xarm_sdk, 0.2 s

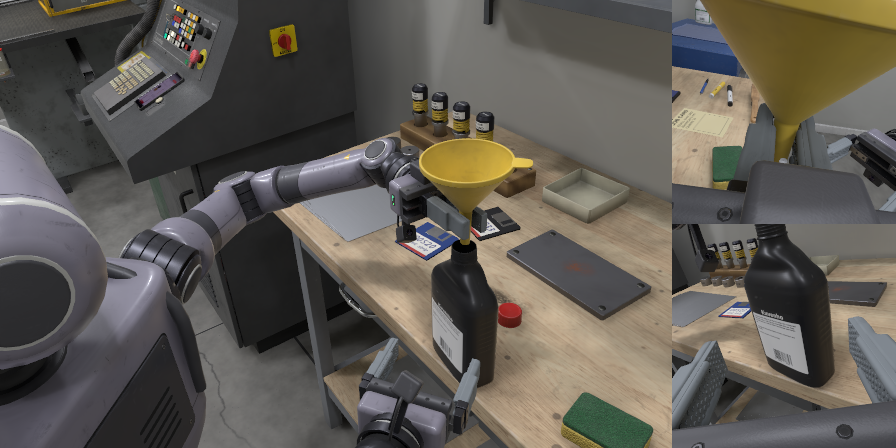R 415 233 144, 18 98 -9, 98 -18 -1, 94. L 449 365 268, 67 -74 0, -74 -67 0, 17. Camera 492 -291 712, -27 79 -55, 96 26 -10
right.set_servo_cartesian([415.3, 233.0, 144.0, -174.4, -84.8, 73.9])
right.set_gripper_position(850)
left.set_servo_cartesian([449.2, 365.4, 267.5, 41.8, -89.6, 90.6])
left.set_gripper_position(155)

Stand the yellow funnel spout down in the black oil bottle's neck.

right.set_servo_cartesian([415.5, 232.9, 143.9, -173.8, -84.9, 73.5])
left.set_servo_cartesian([449.2, 366.0, 267.1, 38.8, -89.7, 93.6])
left.set_gripper_position(115)
